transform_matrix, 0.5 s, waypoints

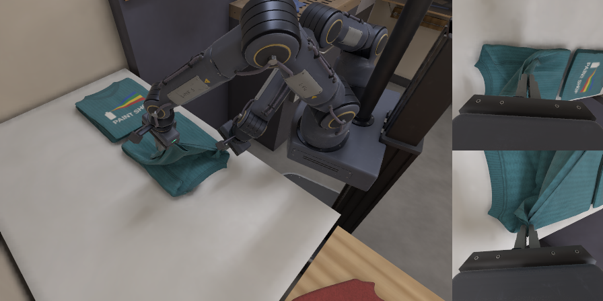R 358 269 41, 52 -11 -85, 83 -18 53, 5. L 476 451 148, 29 -6 -95, 93 -20 30, 4. Base. Camera 15 821 756, 34 -57 -75, -86 -52 0
right matrix: 0.212 0.828 0.520 0.358 0.977 -0.182 -0.108 0.269 0.005 0.531 -0.848 0.041; gripper: 0.005
left matrix: 0.210 0.933 0.292 0.476 0.978 -0.202 -0.059 0.451 0.004 0.298 -0.955 0.148; gripper: 0.004
base: 0.000 0.000 0.000

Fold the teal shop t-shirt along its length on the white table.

right matrix: 0.212 0.828 0.519 0.357 0.977 -0.182 -0.108 0.269 0.005 0.531 -0.848 0.041; gripper: 0.007
left matrix: 0.210 0.943 0.258 0.484 0.978 -0.203 -0.052 0.433 0.003 0.264 -0.965 0.161; gripper: 0.001
